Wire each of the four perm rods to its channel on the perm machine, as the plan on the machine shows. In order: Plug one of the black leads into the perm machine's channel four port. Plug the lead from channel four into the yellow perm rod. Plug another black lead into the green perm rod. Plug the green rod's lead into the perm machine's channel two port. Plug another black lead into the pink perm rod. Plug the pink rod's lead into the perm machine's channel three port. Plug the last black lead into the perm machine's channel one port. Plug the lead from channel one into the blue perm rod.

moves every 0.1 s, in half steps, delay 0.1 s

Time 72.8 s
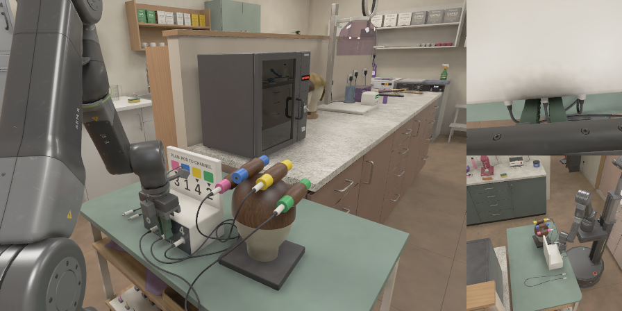C520 R451618419506600505576499435010e433476379

R503498505
R498498497
R497498495
hold
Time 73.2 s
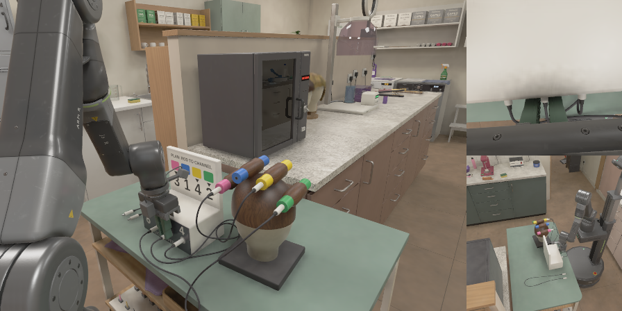C520 R451618419506600507576500435010e433476379

hold
R500496496500500500518
hold
hold
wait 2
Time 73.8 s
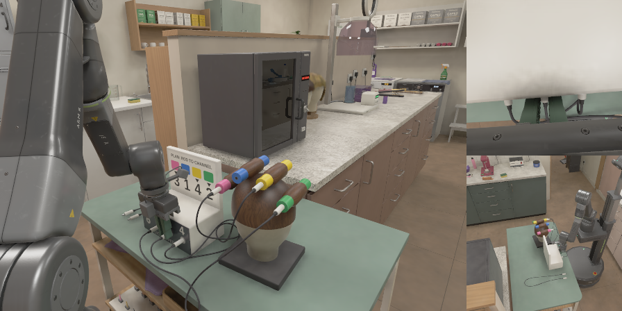C520 R451618419507600507576499435010e433476379

hold
hold
hold
R495484496
R489464493503496501500
